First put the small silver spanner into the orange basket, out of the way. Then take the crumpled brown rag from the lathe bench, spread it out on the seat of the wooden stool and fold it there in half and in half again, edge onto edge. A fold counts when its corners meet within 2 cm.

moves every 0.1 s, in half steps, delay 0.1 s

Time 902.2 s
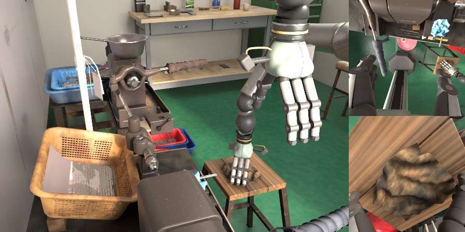C525 R567694529500600499469499405126t500398625i523602629m500602629r477601629e601554543 L548562390500600500470500595126t500576645i523426647m500426647r477426647e620475350

R503510501
R503510501
hold
R503504501i500501499
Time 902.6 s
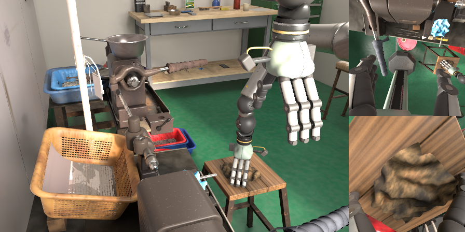C525 R567695529499600498469498405126t500397624i523602629m500603628r477602628e600555542 L549561390500600500470500595126t500576645i523426647m500426647r477426647e620475350

Rt500501501m500499501
R503502501
Rt500502501m500498501
Ri500502499
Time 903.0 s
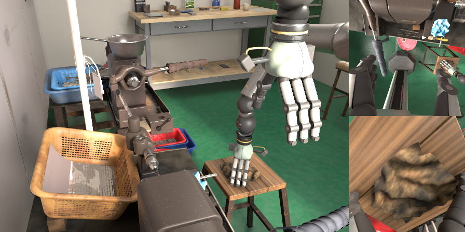C525 R567695529499600499469498405126t500397624i523602629m500603628r477602628e600555543 L548562390500600500470500595126t500576645i523426647m500426647r477426647e620475350

hold
R502504499
R502496499500500500500t500502502i500497502m500497502r500498502
R502486499t500505505i500492505m500494504r500494504
R502476499502500499500t500508508i500489506m500491505r500490506
